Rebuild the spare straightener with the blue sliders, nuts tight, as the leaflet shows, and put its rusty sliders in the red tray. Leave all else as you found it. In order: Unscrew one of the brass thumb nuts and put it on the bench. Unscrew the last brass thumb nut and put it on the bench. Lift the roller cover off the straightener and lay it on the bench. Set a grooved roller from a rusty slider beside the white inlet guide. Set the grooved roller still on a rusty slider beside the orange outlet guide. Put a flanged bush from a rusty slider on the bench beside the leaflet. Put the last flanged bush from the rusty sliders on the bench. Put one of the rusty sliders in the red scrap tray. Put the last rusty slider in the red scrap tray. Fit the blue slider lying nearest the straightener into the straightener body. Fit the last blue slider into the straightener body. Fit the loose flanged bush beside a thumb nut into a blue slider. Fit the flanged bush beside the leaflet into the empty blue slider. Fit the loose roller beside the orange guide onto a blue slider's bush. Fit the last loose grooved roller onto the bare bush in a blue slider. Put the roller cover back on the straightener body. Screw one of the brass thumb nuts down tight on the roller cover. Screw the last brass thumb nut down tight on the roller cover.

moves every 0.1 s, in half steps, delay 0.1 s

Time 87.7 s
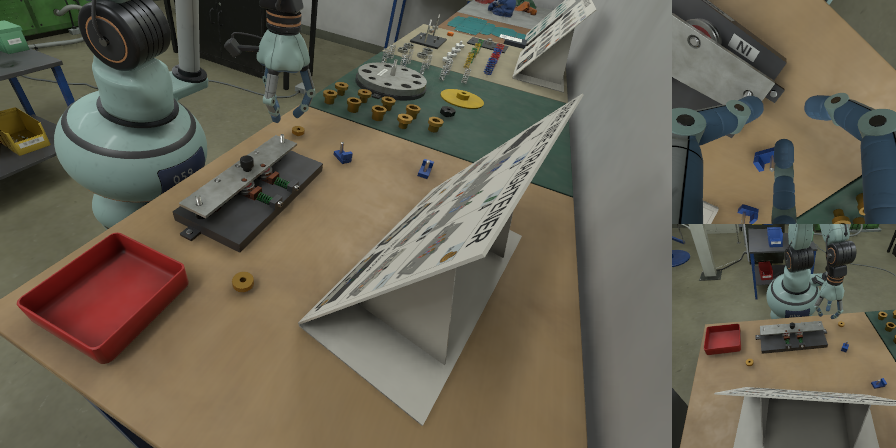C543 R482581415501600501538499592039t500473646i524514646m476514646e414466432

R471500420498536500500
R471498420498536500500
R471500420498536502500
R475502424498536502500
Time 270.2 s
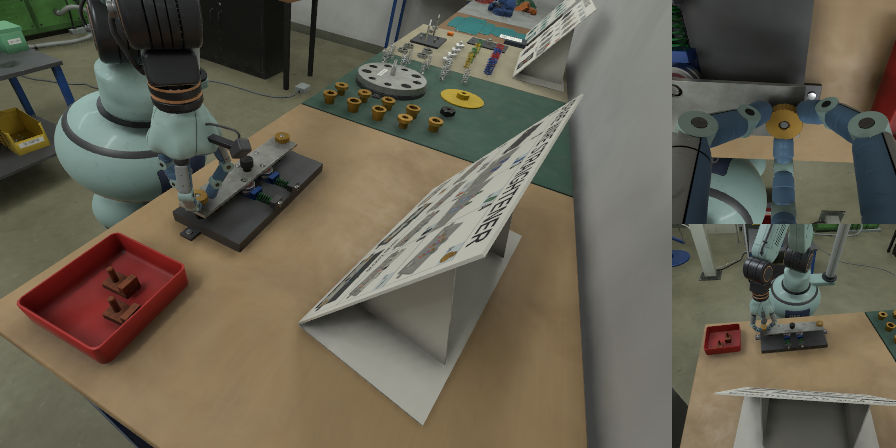C543 R457589354500600500414501450024t500481646i517510646m482510646e426471415

R498500500500610502500
R498500500500610500500
R500500502500610500500
R500500502500610502500
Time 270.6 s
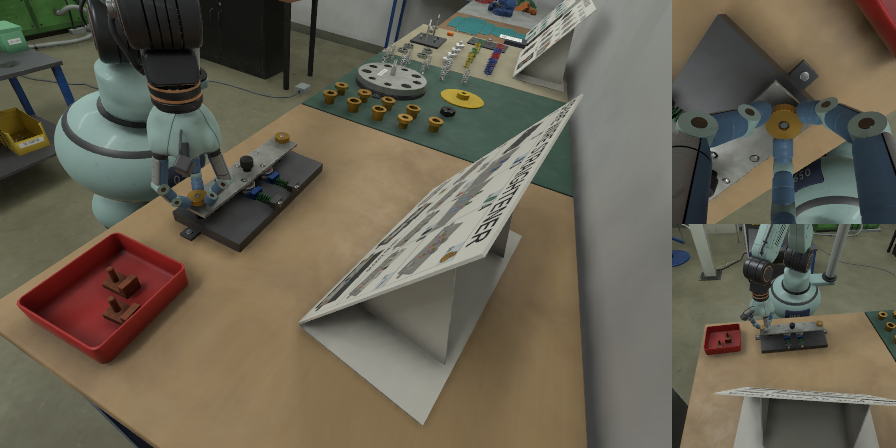C543 R456589354500600500405500531024t500481646i517510646m482509646e426471415

R500500500500584502500
R500500500500540500500
R500500502500510500500t500512495i487493494m512492494
Rt500510496i489494495m510493495
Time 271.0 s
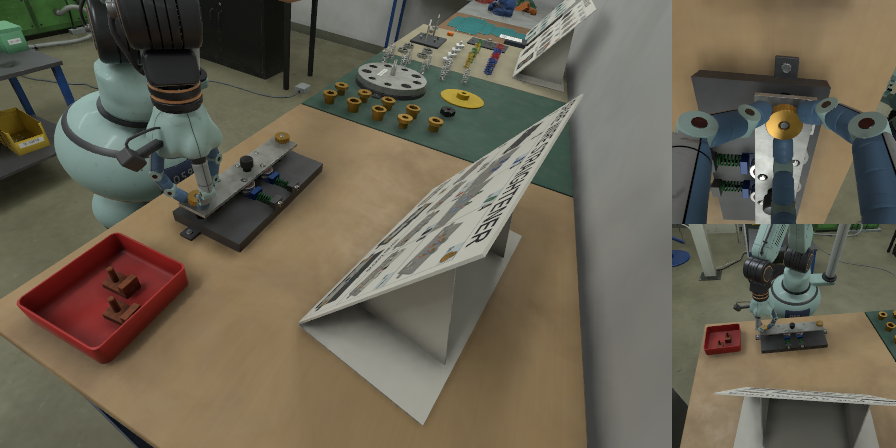C543 R456589354500600500439500579024t500481646i517510646m482509646e426471415

hold
Rt500505498i494497498m505496498
R500500500t500501500i499500500m500499500
R500500500500498500500t500498500i501501500m498501500
Rt500496500i503502500m497502500
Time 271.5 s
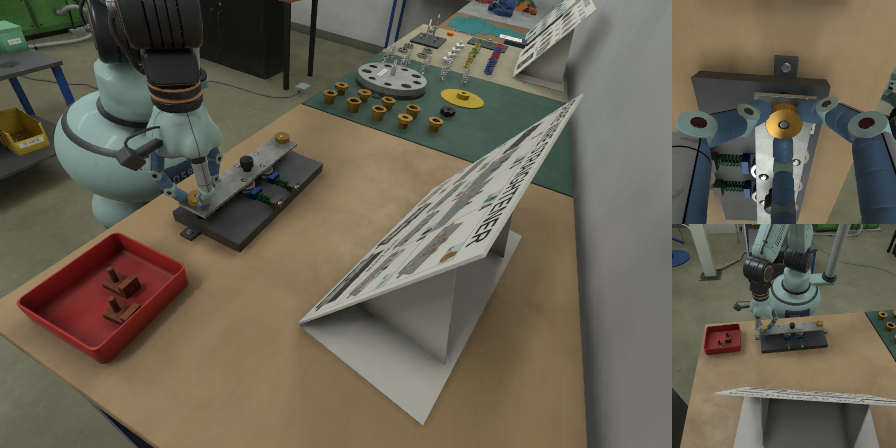C543 R456589354500600500439500579026t500479647i518510647m481510646e426471415

R500500500500472500500i503502499m497502499
R500500500500430500500
R500500500500400500500t500498500i502501500m499501500
R500500500500392500500t500498500m499501501
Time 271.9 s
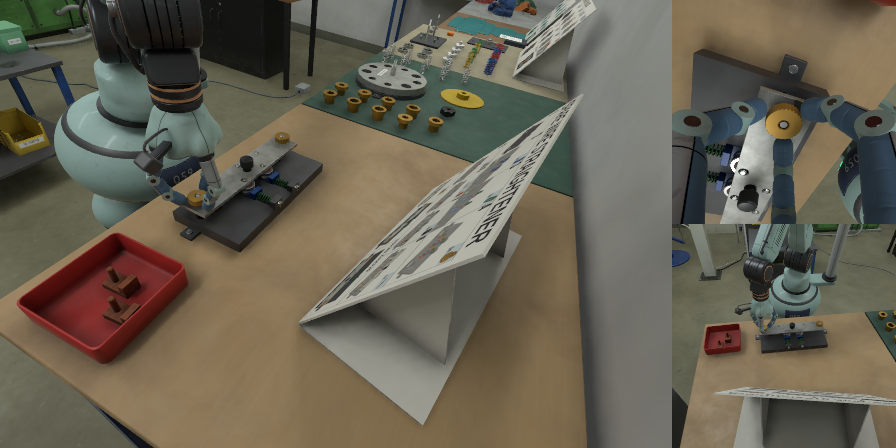C543 R456589354500600500415500553033t500476647i521512646m478512645e426471415

R500500500500390500500i501501501
R500500500502390500500
R500500500502390498500
R500500500500390498500i501500500
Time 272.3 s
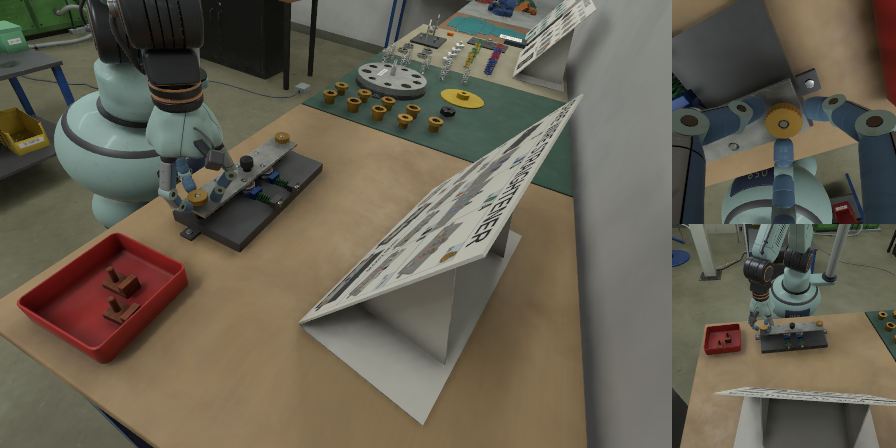C543 R456589354500600500404500472036t500474647i522513647m477513646e427471415

R500500500500390500500
R500500500500392500500
R500500500500392500500
R500500500500390500500
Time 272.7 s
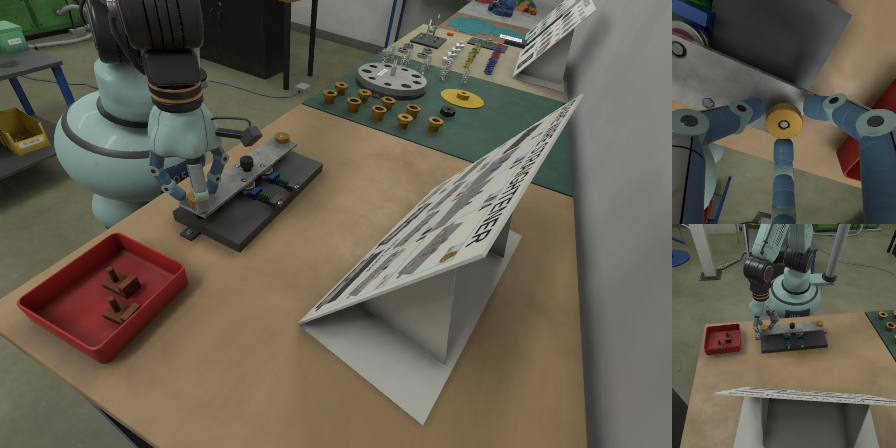C543 R456589354500600500456500410036t500474647i523513647m477513646e426471415

R500500500502390500500
R500500500502390500500
R500500500500390498500
R500500500500390498500
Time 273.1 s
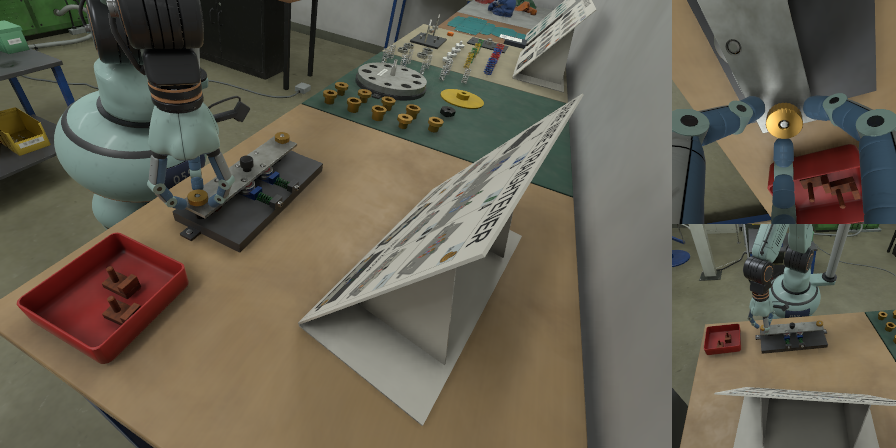C543 R456589354500600500537500407036t500474647i523513647m477513646e427471415

R500500500500392500500
R500500500500392500500
R500500500500390500500
R500500500500390500500
